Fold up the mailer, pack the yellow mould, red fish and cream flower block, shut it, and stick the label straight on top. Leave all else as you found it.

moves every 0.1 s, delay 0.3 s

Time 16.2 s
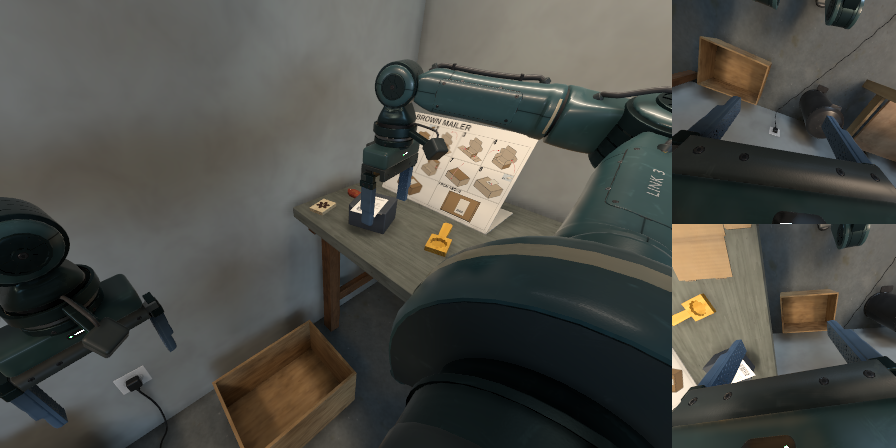C534 R521570364500600501435501424110e585526326 L429592294500600501435501424110e393548229 E451534

hold
R500498500 L500498500
R500492500e500492500 L500492500e500492500
R500485500e500484500 L500485500e500484500
R500479500e500480500 L500479500e500479500
R500475500e499481501 L500475500e500478500
R500477500e500481501 L500476500e500479500
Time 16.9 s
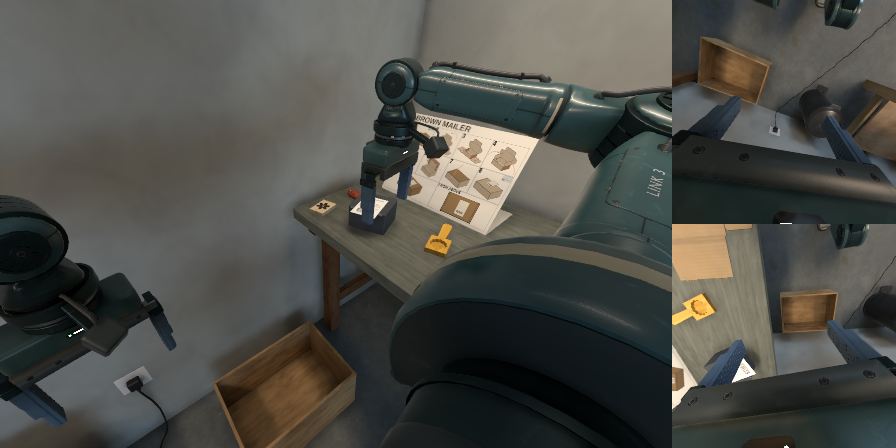C534 R521570364500600501435501424110e585527326 L429591294500600501435501424110e393549229 E451534

R500479500e500480500 L500479500e500480500
R500482500e500480500 L500482500e500481500
R500481500e500480500 L500481500e500480500
R500480500e500479500 L500480500e500480500
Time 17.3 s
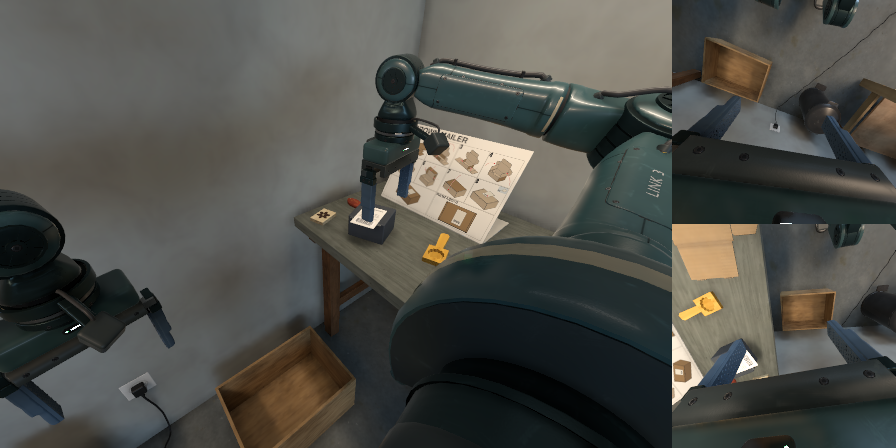C534 R521569364500600501435501424110e585527326 L429590294500600501435501424110e393548229 E451534

R500478500e500478500 L500479500e500479500
R500479500e500478500 L500479500e500479500
R500483500e500478499 L500483500e500480500
R500489500e500483499 L500489500e500486499
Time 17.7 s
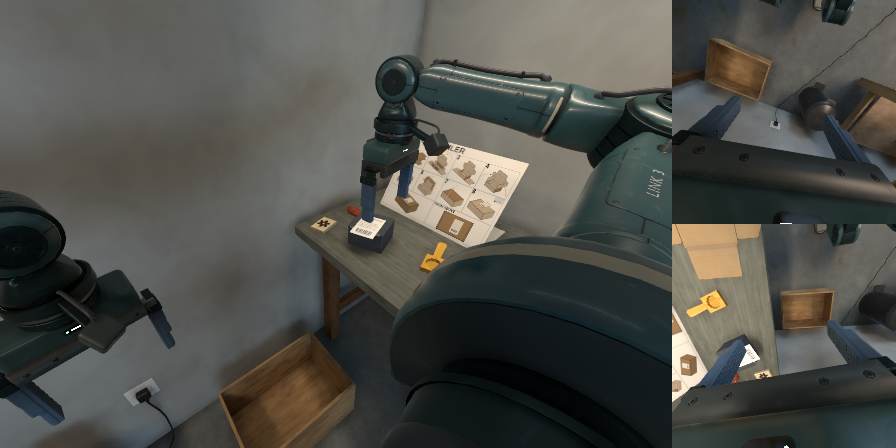C534 R521569364500600501435501424110e585527326 L429590294500600501435501424110e393548229 E451534

R500496500
hold
hold
hold
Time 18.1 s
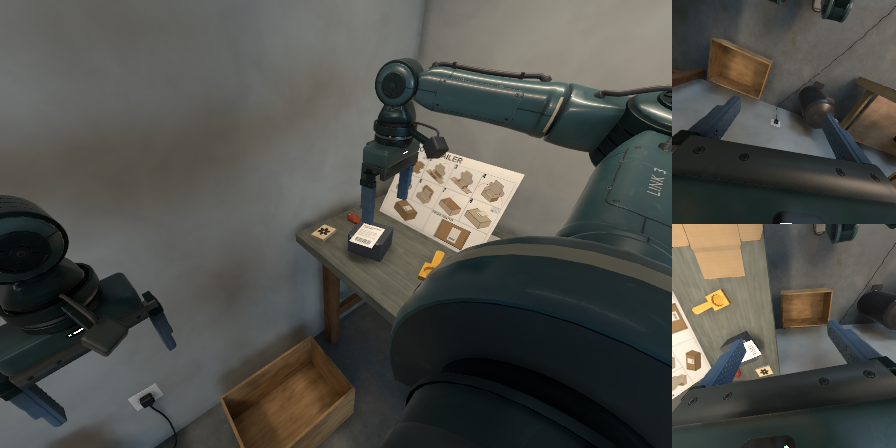C534 R521570364500600501435501424110e585526326 L429591294500600501435501424110e393548229 E451534

hold
B500500499
B501499493
B501496482
B502494470
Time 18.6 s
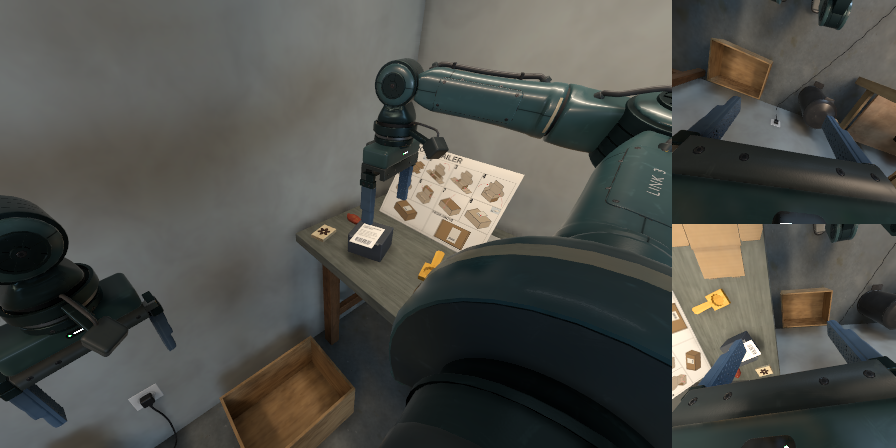C534 R521570364500600501435501424110e585526326 L429591294500600501435501424110e393548229 E451534

B503492460
B503490451
B504488443
B504487436
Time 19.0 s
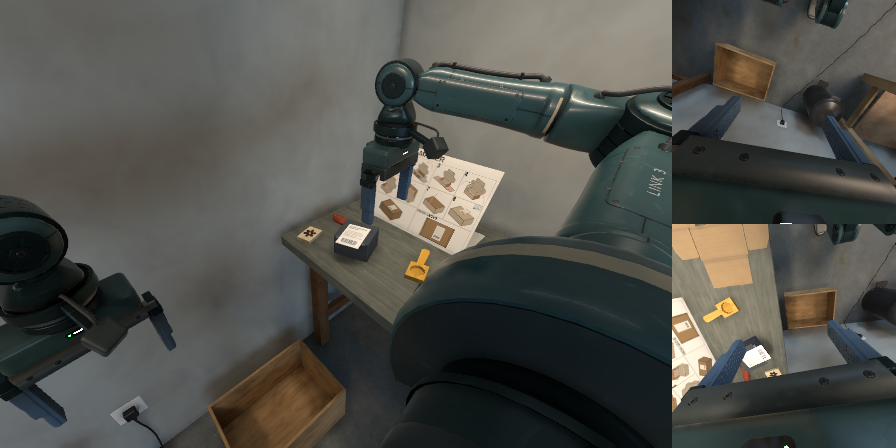C534 R521570364500600501435501424110e583526326 L429591294500600501435501424110e393548227 E451534

B504486431
B505485427
B505484424
B505484423
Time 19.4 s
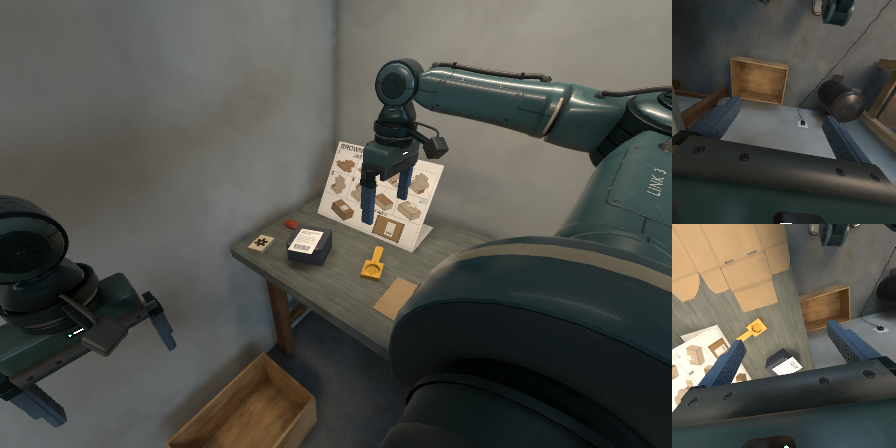C534 R521570364500600501435501424110e582526327 L429591294500600501435501424110e393547225 E451534

B505485425
B504486428
B504486432
B504487438
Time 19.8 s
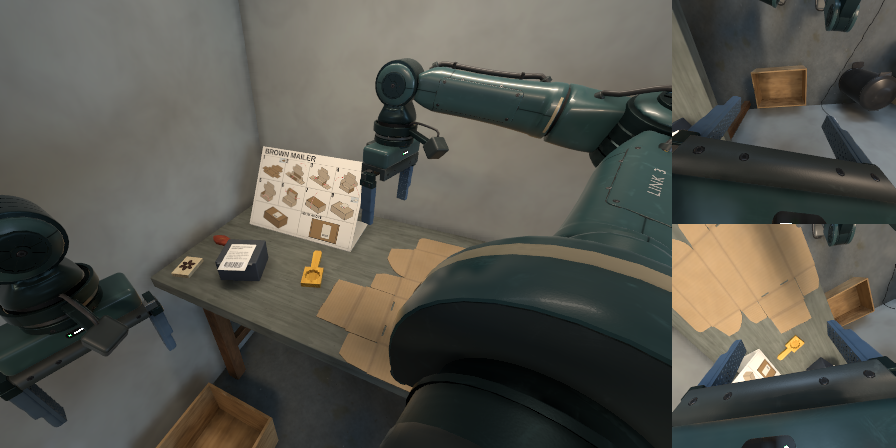C534 R521570364500600501435501424110e582525327 L429591293500600500435500424110e392547225 E451534

B504489445
B503491453
B502493463
B502495474
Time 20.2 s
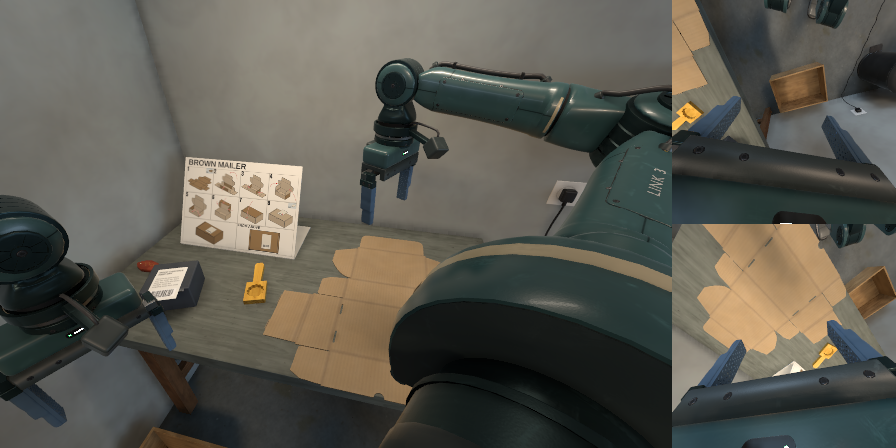C534 R521570364500600501435501424110e582525326 L429591293500600500435500424110e392547226 E451534

B501497485
B501499493
B501500494
B503501487
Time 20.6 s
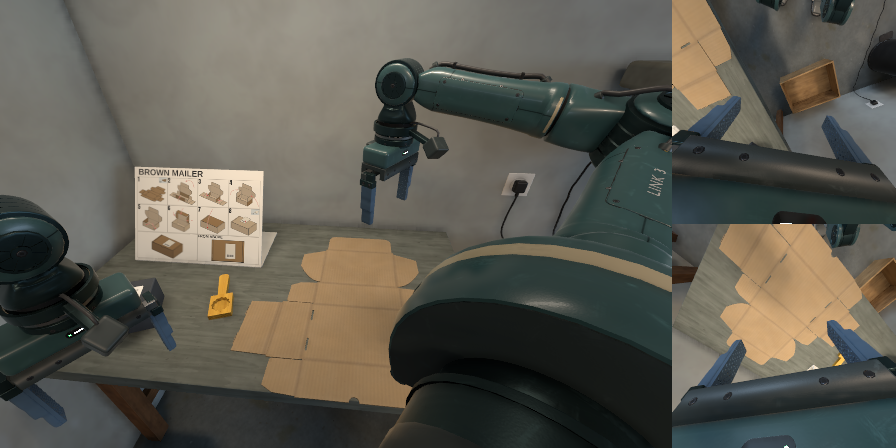C534 R521570364500600501435501424110e584526326 L429591293500600500435500424110e393547228 E451534

B505502477
B507503468
B509504460
B510504453
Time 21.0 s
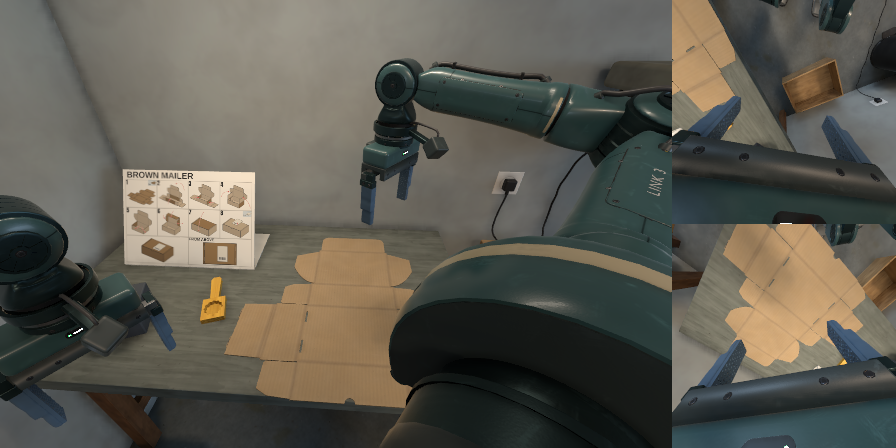C534 R521570364500600501435501424110e584526326 L429591294500600501435501424110e393547228 E451534

B512505446
B513505440
B514506434
B515506430
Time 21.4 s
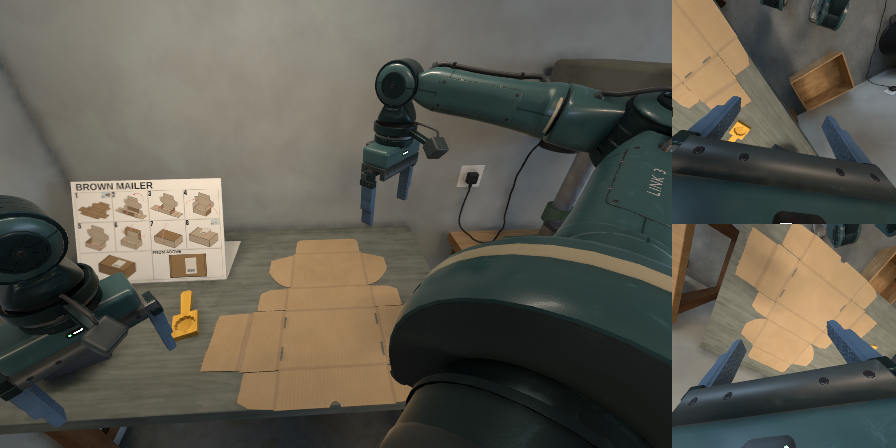C534 R521570364500600501435501424110e584526327 L429591294500600501435501424110e394548227 E451534

B516506426
B517507423
B518507421
B518507421
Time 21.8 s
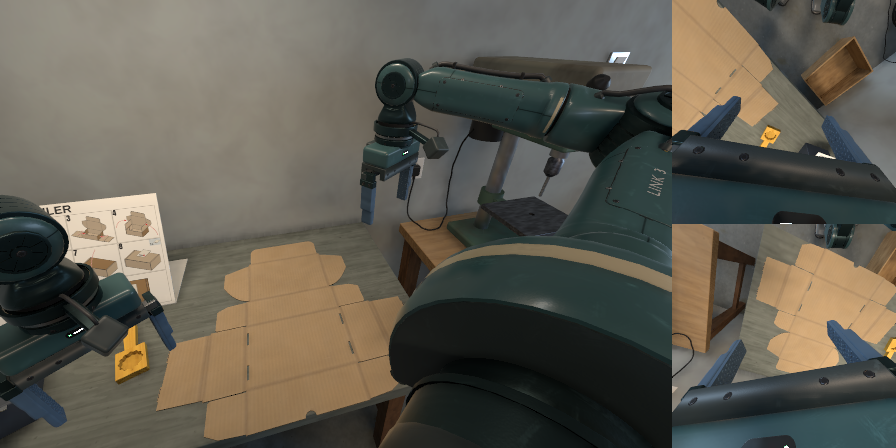C534 R521570364500600501435501424110e583526328 L429591294500600501435501424110e394548226 E451534

B518507420
B517506421
B517506423
B516506427
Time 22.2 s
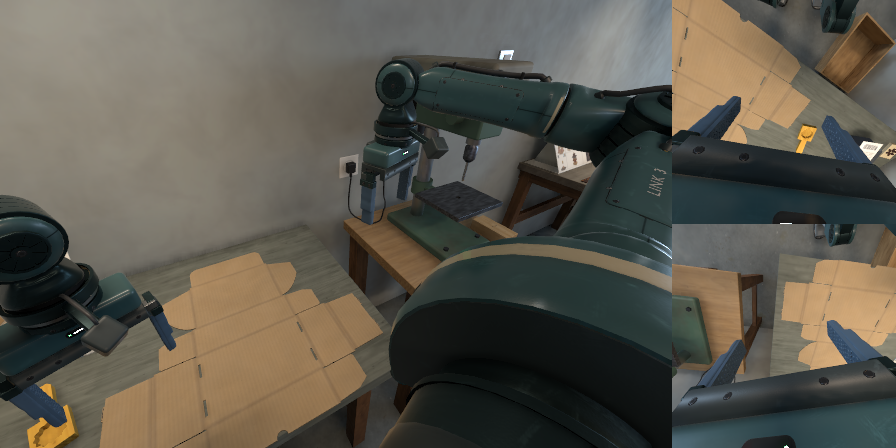C534 R521570364500600501435501424110e583526328 L429591294500600501435501424110e394547225 E451534

B515506430
B514506435
B513505440
B512505446
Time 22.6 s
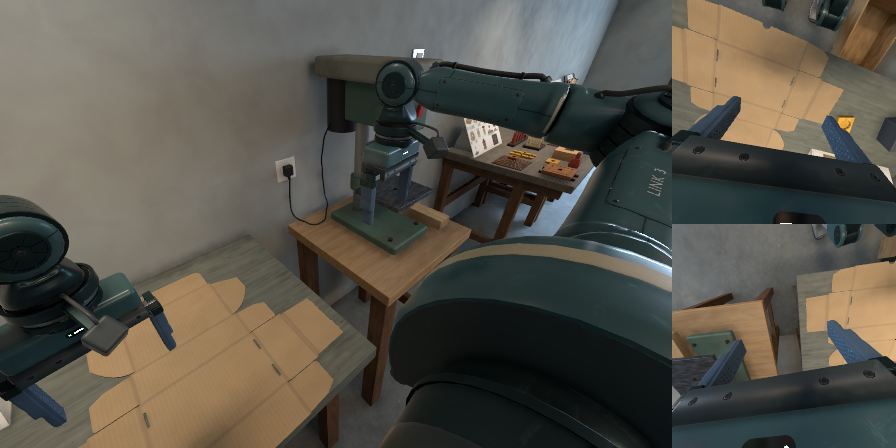C534 R521570364500600501435501424110e583525327 L429591294500600501435501424110e394547226 E451534

B510504454
B508504462
B506503469
B505502477
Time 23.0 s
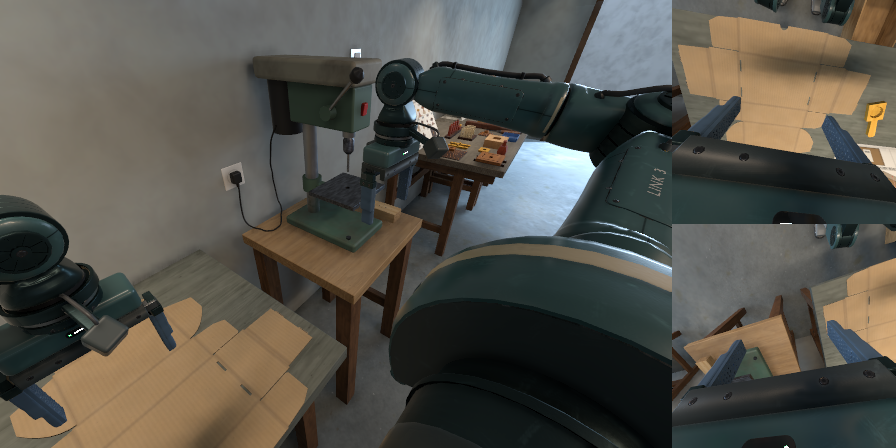C534 R521570364500600501435501424110e584525327 L429591293500600500435500424110e393547227 E451534

B503501486
hold
hold
hold
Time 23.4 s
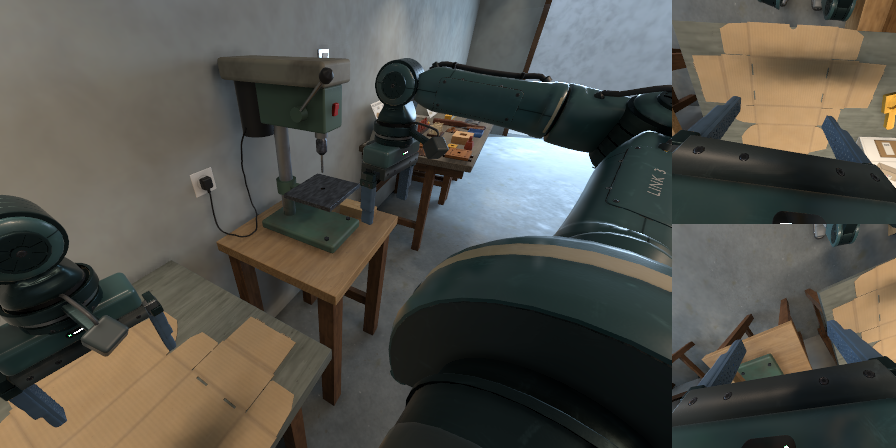C534 R521570364500600501435501424110e585526326 L429591294500600501435501424110e393547228 E451534

hold
hold
E507501
E528505
E560511
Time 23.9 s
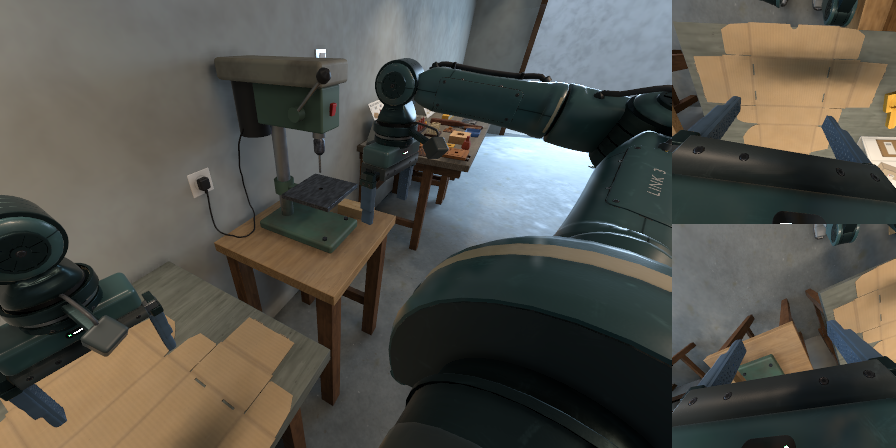C534 R521570364500600501435501424110e585526326 L429591294500600501435501424110e393547229 E451534

E593518
E620523
E637527
E642527
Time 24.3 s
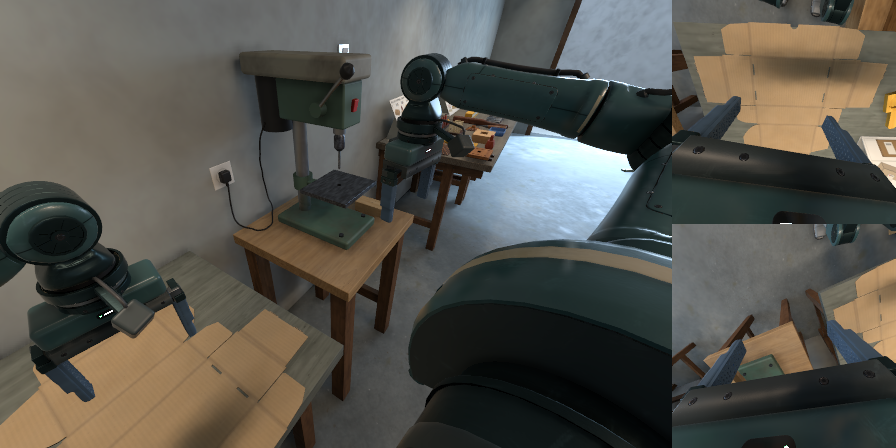C535 R536569361500600501427501432110e595525316 L437591301500600501427501431110e394547240 E457535

E634526
E614522
E583516
E548509
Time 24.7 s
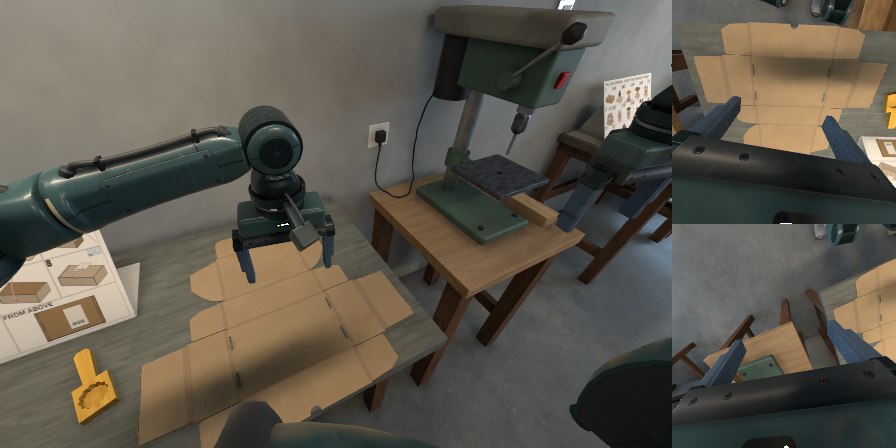C542 R603567321501600501402501481110e628522251 L486588323501600500402501481110e418544295 E490541

hold
hold
hold
hold
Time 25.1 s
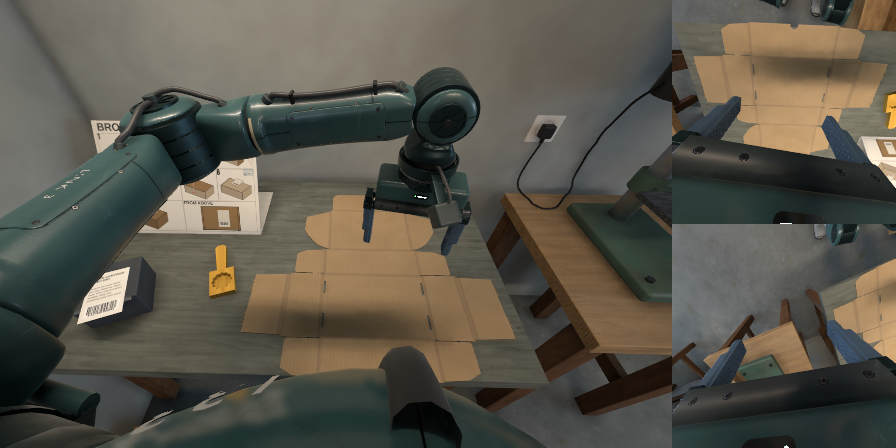C546 R632565271501600500403501523110e627521197 L526586320501600500403501522110e453543322 E514546

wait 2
R487510504500493500493 L498514508500511500500
R473520509500485500482 L496529516500524500500
R464528513500479500500 L495539523500532500500
R459532514500475500484 L494545526500537500500
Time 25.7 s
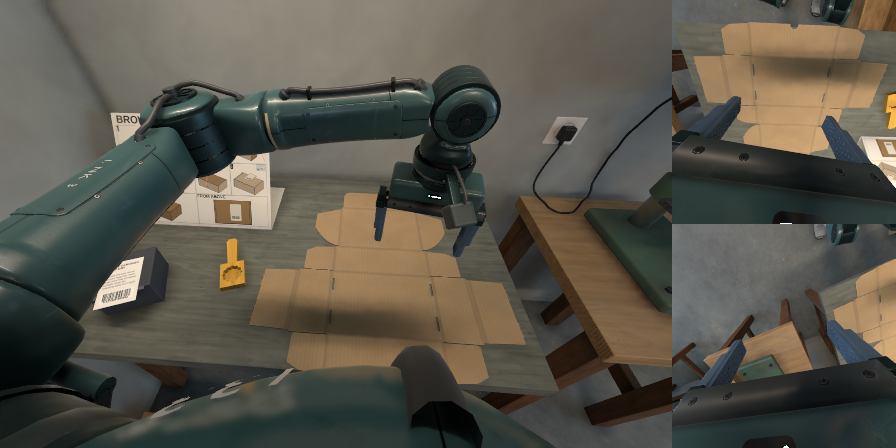C547 R633565268501600500403501525110e626521194 L529586320501600500403501525110e455542324 E515546

R457533514500475501500 L493546526500538500500
R458532515500476501487e508571533 L494545526500538500500
R458532515500475500500e501563536 L494545526500539500500
R456533516500474500487e497545536 L494547527501540500500
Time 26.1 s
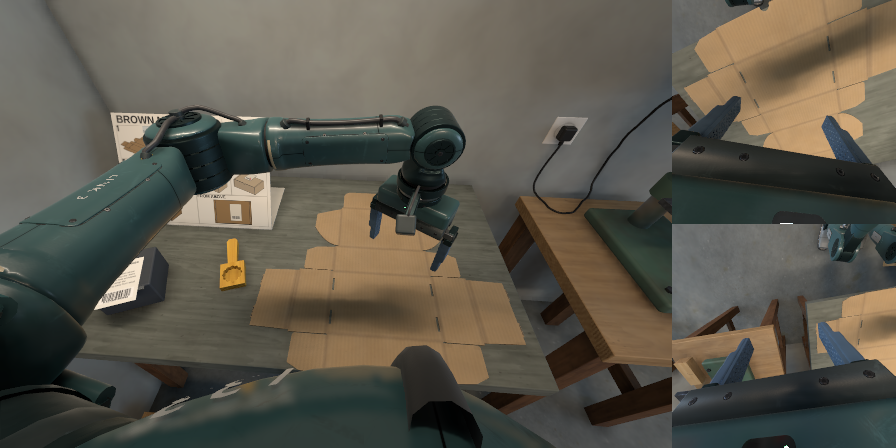C547 R619577273501600500400501495083e630530199 L527602329500600500424500565110e452550323 E515546

R454534515500474500500e495532535 L494549526501537499500
R454534515500474501487e492529535 L495549524500533499500
R454534514501474501500e489527534 L496543516500521500500
R454533512501474501487e487525533 L499534507501508500500
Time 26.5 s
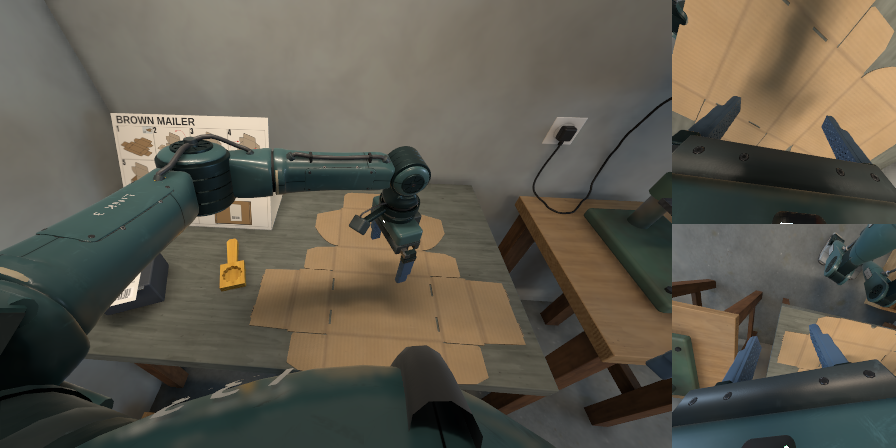C547 R599592279501600500409501458062e631557215 L524623341500600500474500597110e452558322 E515546

R453532508500474500500e484527532 L500520501
R452532506500474500487 L500507500
R451532505500474501500
R451532505500474501487
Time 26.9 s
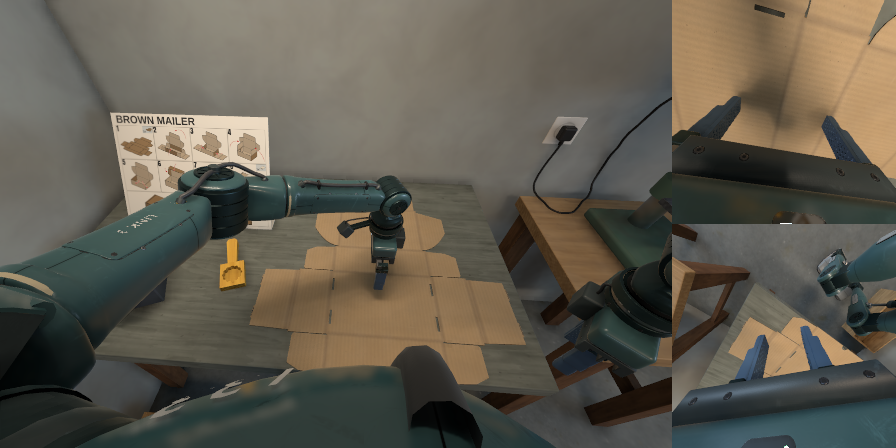C547 R579607286500600500433500426040e626569230 L522642348500600499507501600110e456566319 E515546

R451531505501474500500
R452531505501475500489
R453533504500483501500
R455534504500493501492
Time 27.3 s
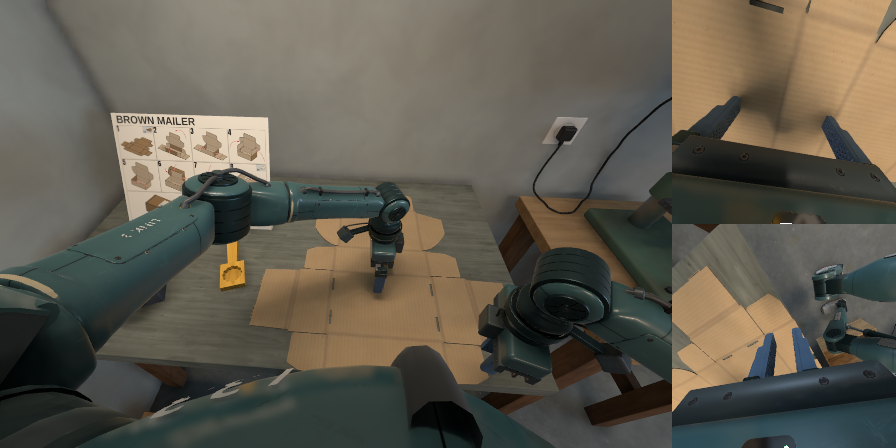C547 R557622288500600500468500405018e615582244 L522644348500600500507500600110e457567318 E515546

R468533503
R485531501
R495524500 L501505500
R499515500 L501511500
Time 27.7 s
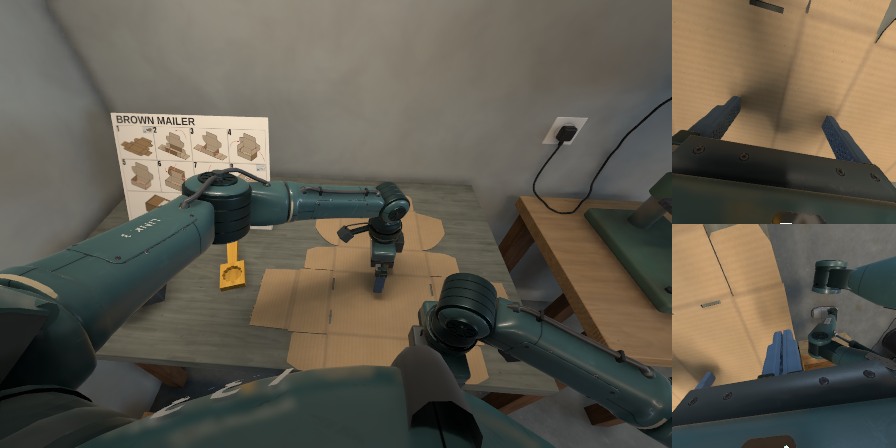C547 R536637290500600500494500400000e600592254 L522644348500600500506500600110e457567318 E515546

R500510500 L500512500
R500507500 L500509500
R501506500 L500506500
hold
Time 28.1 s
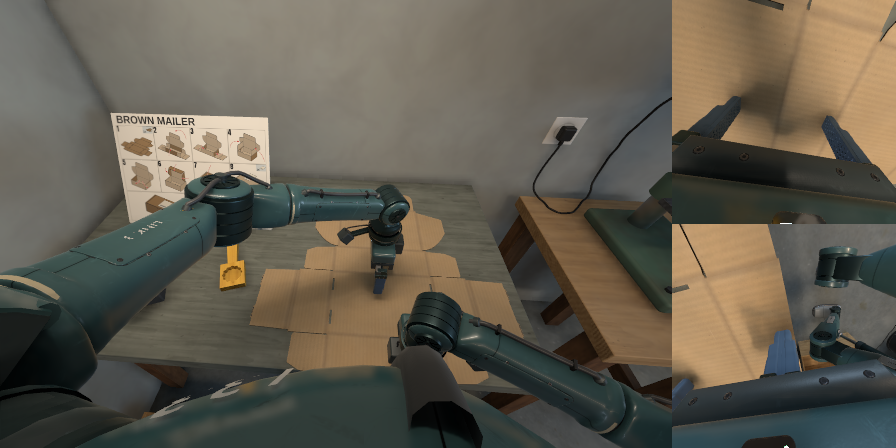C547 R532647290500600500494500400000e596596253 L522647348500600500506500600110e458568318 E515546

hold
R501502500 L500509500
R500497498 L500511500
R500496485
R500498474501500500500
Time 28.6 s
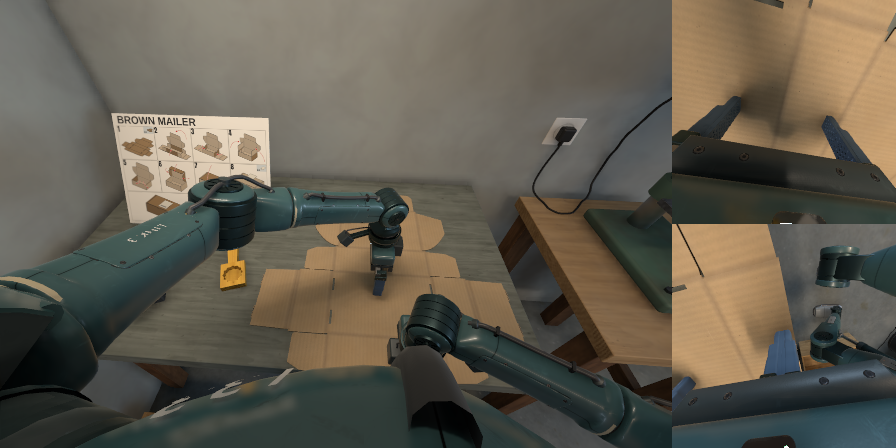C547 R532648291500600500494500400000e597596253 L522648348500600500506500600110e458569318 E515546

R500507480507500500500
R499515493514500500500
R500514502513501499500
R500508508510500499500
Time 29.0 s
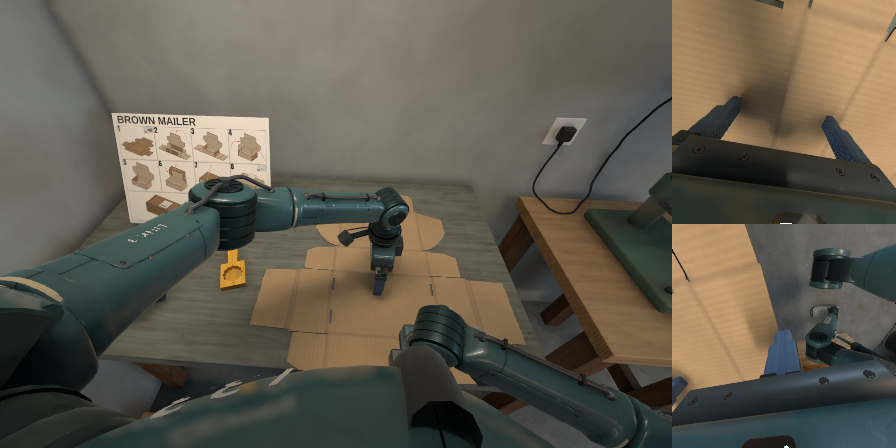C546 R532647284500600501494501400000e598597250 L522648348500600500506500600110e459569318 E515546

R501504510
R501501508501500500500
R501500506
R501499503
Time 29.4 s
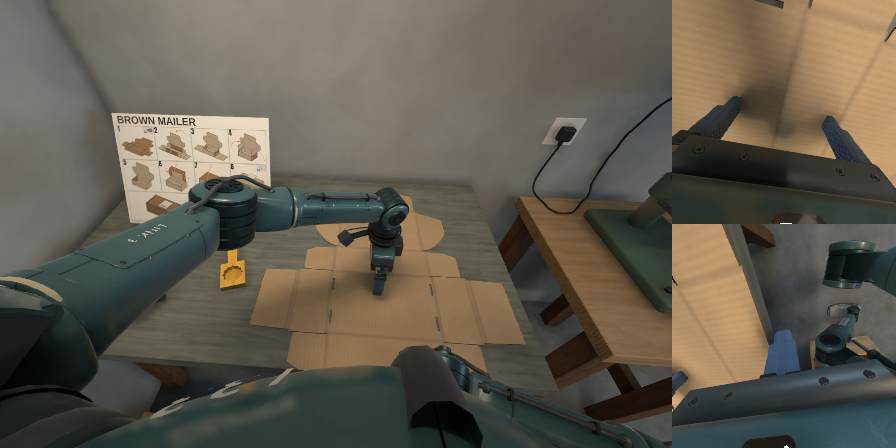C546 R532652284502598520494520402000e600598245 L522648348500600500506500600110e459569318 E515546

R501496502501500500500
R501493502502500500500
R501490503503500500500
R501488504504500500500
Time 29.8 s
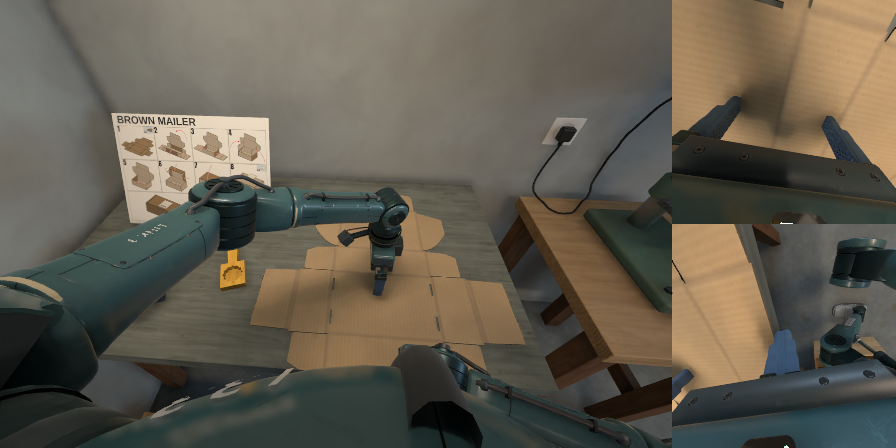C546 R532652286502598521494521402000e600598245 L522648348500600500506500600110e459569318 E515546

R501486505505500500500
R500484508506500500500
R501482512506500499500
R501481516505500500500
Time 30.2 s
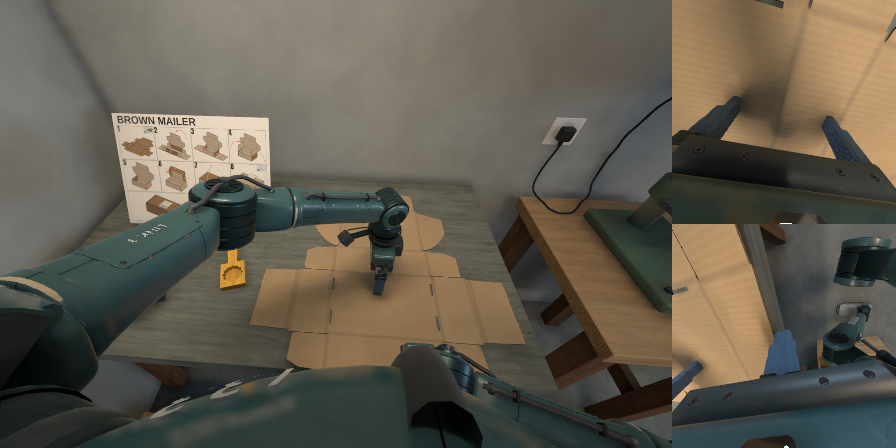C546 R532648287502597525494525403000e601597245 L522648348500600500506500600110e459569318 E515546

R501480521504500500500
R501482525
R501488529
R502496530
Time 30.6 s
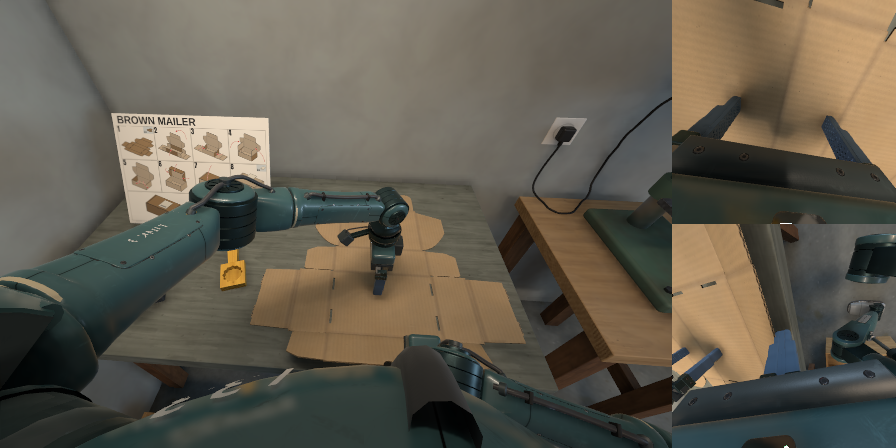C546 R532640290502594533494533406000e601596247 L522648349500600500506500600110e459569318 E515546

R502501530501500500500
R502505530502500500500
R502510528502500500500
R502514525502500500500
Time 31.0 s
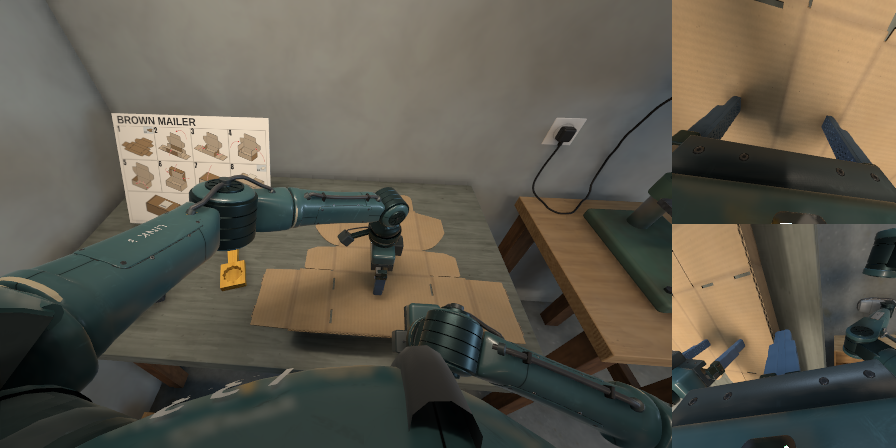C546 R533634301502594534494534406000e600594253 L522648349500600500506500600110e459569318 E515546

R502518520503500500500
R502520515503500500500
R501519510503500499500
R501517507
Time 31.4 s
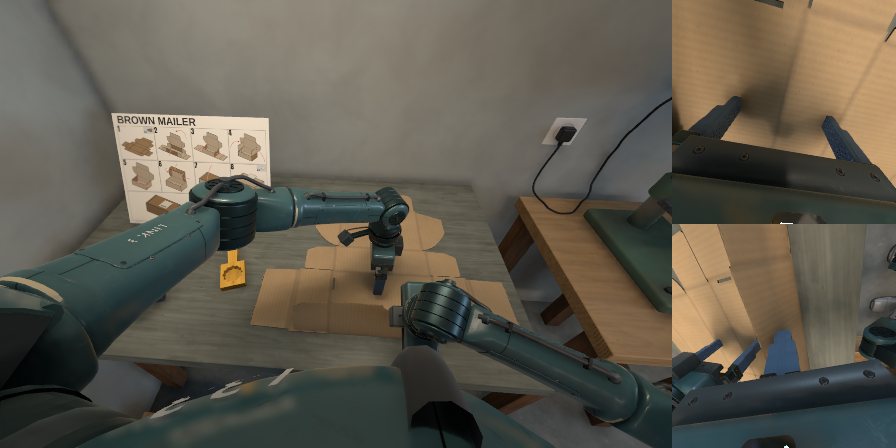C546 R533637312502593538494538408000e598593257 L522648349500600500506500600110e459569318 E515546

R501515505500500500500
R501512503498499500500
R501502499494499500500
R500493495491500501500
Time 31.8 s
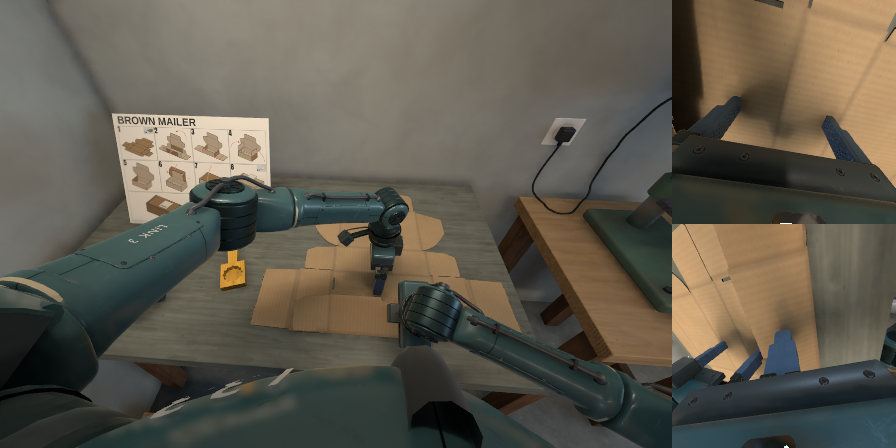C546 R534641317503590543494543410000e597594257 L522648349500600500506500600110e459569318 E515546

R501491488
R502492482498502501500
R503494474499512504500
R504493469500523509500e507508479
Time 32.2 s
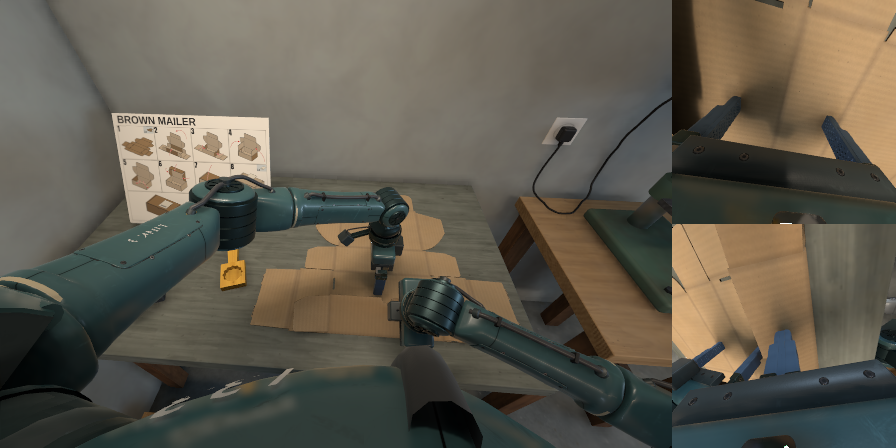C547 R534639315502593537494537407000e597593257 L522648348500600500506500600110e459569318 E515546

R510494469500531513500
R517497474500536514500
R525501483500538514500
R531505491500538515500
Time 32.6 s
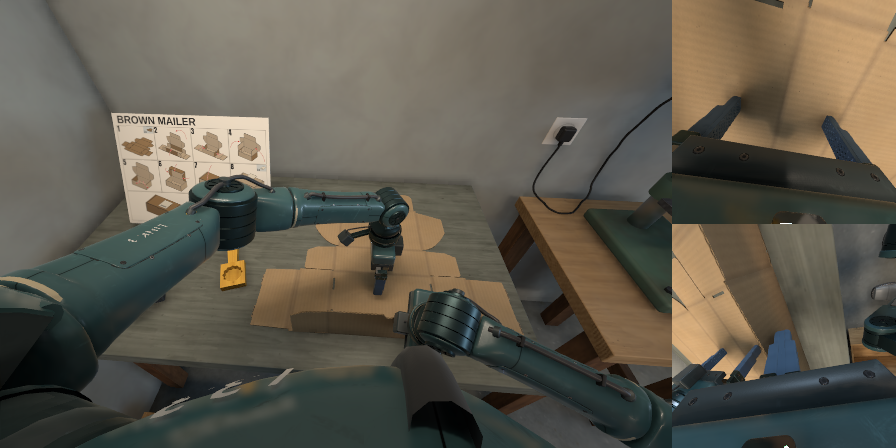C547 R535635305502593537475536410000e600595251 L522648348500600500506500600110e459569318 E515546

R533507496501538515500
R534507497501538515500
R533510498501538515500
R529513498501535514500
